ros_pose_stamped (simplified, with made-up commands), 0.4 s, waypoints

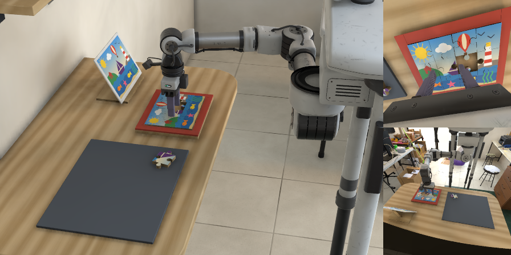R 654 -318 46, 0 0 -100, -4 -100 0, 55. Base. Camera 312 1278 1030, 15 -83 -54, -99 -17 -2
pose: {position: {x: 0.6537, y: -0.3179, z: 0.0464}, orientation: {x: 1.000, y: -0.020, z: 0.000, w: 0.001}}
gripper: {position: 0.0554}
base: {forward: 0.0000, left: 0.0000, turn_left: 0.000}

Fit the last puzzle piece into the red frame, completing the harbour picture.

pose: {position: {x: 0.6493, y: -0.2407, z: 0.0628}, orientation: {x: 0.983, y: 0.183, z: 0.002, w: -0.003}}
gripper: {position: 0.0594}
base: {forward: -0.0003, left: 0.0003, turn_left: 0.000}
